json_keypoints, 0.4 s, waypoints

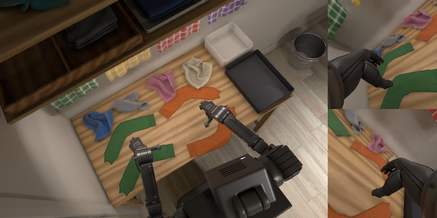R 478 -219 944, 0 0 -100, 100 0 0, 57, tips 13 6 105, 18 74 106, 3 76 105, -10 74 102, -23 77 91. L 484 169 1011, 0 0 -100, -100 -8 0, 57, tips 13 -6 105, 18 -74 106, 3 -76 105, -10 -74 102, -23 -77 91. Base. Camera 102 119 2288, 36 -11 -93, -51 -85 -10
{"right": {"points": [478.2, -219.4, 1064.4, 439.5, -219.4, 944.4, 516.3, -219.5, 944.3], "thumb": [12.7, 5.6, 105.1], "index": [17.6, 74.4, 105.6], "middle": [3.3, 75.7, 105.3], "ring": [-10.5, 74.5, 102.3], "little": [-23.1, 77.4, 90.9]}, "left": {"points": [483.9, 168.9, 1130.9, 445.6, 166.4, 1010.9, 522.0, 172.3, 1010.9], "thumb": [12.8, -5.7, 104.6], "index": [17.7, -74.4, 105.6], "middle": [3.4, -75.6, 105.3], "ring": [-10.5, -74.0, 102.2], "little": [-23.1, -77.4, 90.9]}, "base": [0.0, 0.0, 0.000]}

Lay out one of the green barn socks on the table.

{"right": {"points": [471.1, -133.8, 1054.4, 437.0, -133.7, 934.4, 504.9, -133.7, 934.3], "thumb": [12.9, 13.1, 104.4], "index": [17.6, 70.8, 105.7], "middle": [3.4, 70.4, 105.3], "ring": [-10.5, 72.1, 102.3], "little": [-23.3, 73.5, 91.6]}, "left": {"points": [456.6, 220.2, 1100.9, 422.9, 217.7, 981.0, 489.8, 223.9, 980.8], "thumb": [12.8, -13.5, 104.6], "index": [17.6, -70.8, 105.7], "middle": [3.4, -70.3, 105.3], "ring": [-10.5, -71.8, 102.2], "little": [-23.3, -73.5, 91.6]}, "base": [-0.1, 0.2, 0.000]}
